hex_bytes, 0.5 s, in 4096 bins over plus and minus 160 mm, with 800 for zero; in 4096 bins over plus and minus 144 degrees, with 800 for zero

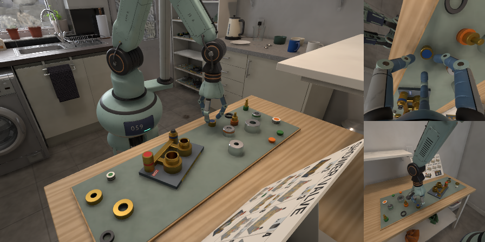R 104 409 723, -1 100 0, 60 0 -80, 45, tips 0 -30 146, 26 15 147, -26 15 147. Base. Camera 469, -1 51 86, 100 2 0

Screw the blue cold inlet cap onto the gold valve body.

88A7E782F7FB7FF7B7AFB800800800800800800800800800800800800
